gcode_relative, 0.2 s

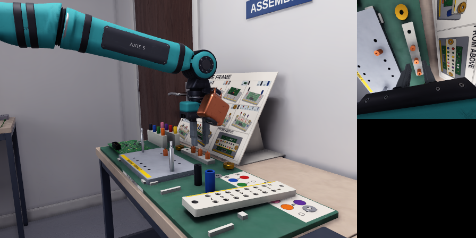R 653 -69 67, 0 0 -100, 100 -6 0, 28. Camera 178 -729 265, 51 84 -16, 85 -52 -3

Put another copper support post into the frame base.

G91 G1 X-0.3 Y0.6 Z-16.1
